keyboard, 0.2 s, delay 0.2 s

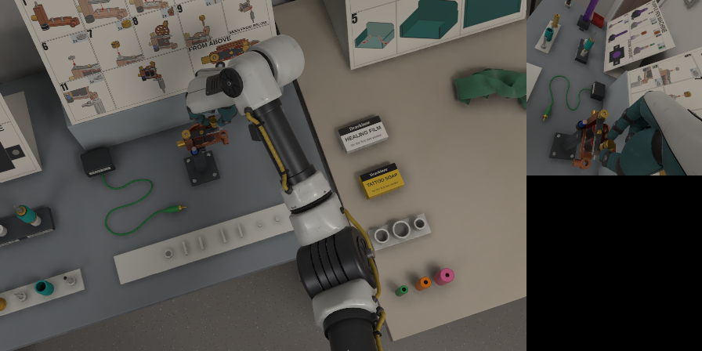R -90 1086 436, -1 100 -2, -100 -1 3, 5, tips 16 31 124, 16 59 125, 7 44 69, -10 41 62, -22 41 56. Base. Camera 1327, 0 96 29, 100 0 0

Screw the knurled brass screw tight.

> x3 thumb -8 4 0 index 6 -5 0
